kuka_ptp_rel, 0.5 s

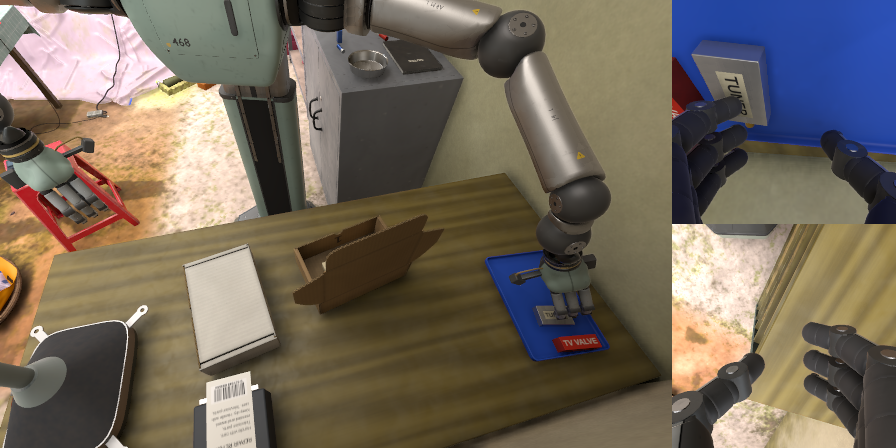R joints 109 67 -113 134 -73 1 106, 393 -266 141, 6 12 -99, 64 76 13, 30, tips 0 -24 145, 23 23 146, 0 23 146, -23 23 146. L joints 86 73 -114 60 -53 -16 82, 475 797 44, 10 50 -86, -99 -1 -13, 57, tips 0 38 145, 23 -40 147, 0 -36 147, -23 -36 147. Torso joints 738. Base. Camera 760 295 674, -57 -2 -82, -7 100 2

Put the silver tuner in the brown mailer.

R: PTP_REL {A1 -0.06, A2 -0.09, A3 -0.03, A4 -0.15, A5 0.05, A6 0.00, A7 -0.06}
R: GRIP(29.5)
L: PTP_REL {A1 1.31, A2 10.62, A3 1.97, A4 19.31, A5 -3.87, A6 -9.28, A7 5.49}
L: GRIP(57.9)
L: SET_index({index_x 0.0, index_y 3.6, index_z -0.1})
